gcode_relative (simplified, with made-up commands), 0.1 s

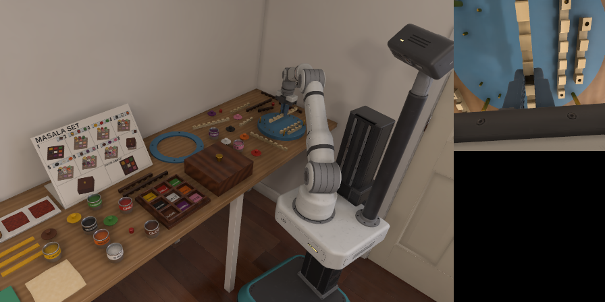R -306 -581 956, 0 0 -100, -14 99 0, 11. Base. Camera 916 570 1859, -48 -66 -58, -82 57 5

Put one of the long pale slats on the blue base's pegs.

G91 G1 X-0.4 Y-1.4 Z-5.1 A0.0 B0.0 C0.0 S0.2
M100 (base) -0.4 0.0 0.0
